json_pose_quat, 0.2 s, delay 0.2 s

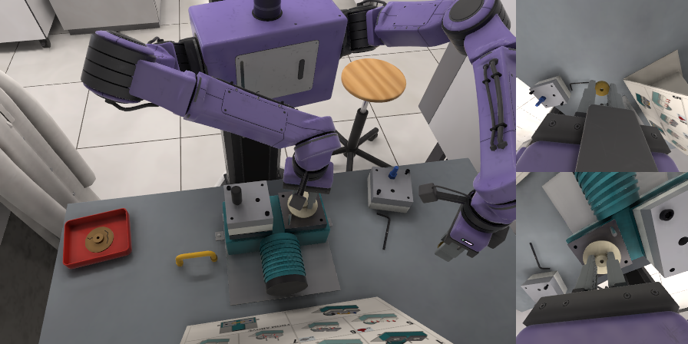R 408 -29 125, 0 0 -100, -44 -90 0, 21. L 613 176 179, -1 0 -100, 59 -80 0, 25. Base. Camera 770 -243 807, -56 17 -81, 30 95 -1
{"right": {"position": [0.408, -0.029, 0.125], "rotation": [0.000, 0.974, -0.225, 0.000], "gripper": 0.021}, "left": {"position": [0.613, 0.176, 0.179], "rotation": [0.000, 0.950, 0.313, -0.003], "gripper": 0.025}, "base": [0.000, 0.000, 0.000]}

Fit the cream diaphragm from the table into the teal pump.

{"right": {"position": [0.408, -0.029, 0.114], "rotation": [0.000, 0.974, -0.225, 0.001], "gripper": 0.000}, "left": {"position": [0.613, 0.176, 0.180], "gripper": 0.000}}
